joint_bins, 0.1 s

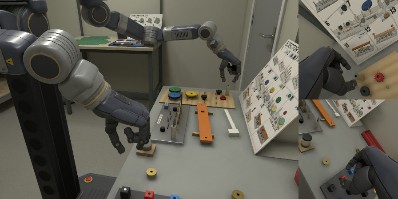R joints 96 92 -96 109 103 -49 -23, 407 -351 139, 0 0 -100, 87 50 0, 12, tips 15 28 124, 15 67 126, 6 43 74, -10 41 66, -21 39 59. L joints 43 67 -70 66 49 -62 20, 662 286 83, 0 0 -100, -100 0 0, 16, tips 15 -25 124, 15 -68 126, 7 -44 74, -10 -40 66, -21 -39 60. Torso joints 568. Base. Camera 545 -718 426, -22 88 -42, 97 24 -2

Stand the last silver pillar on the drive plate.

128 128 128 128 128 128 128 34 128 128 128 128 128 128 128 128 128 128 128 128 128 128 128 128 126 127 127 127 130 128 43 128 128 128 128 128 128 128 128 128 128 128 128 128 128 128 128 128 128 128
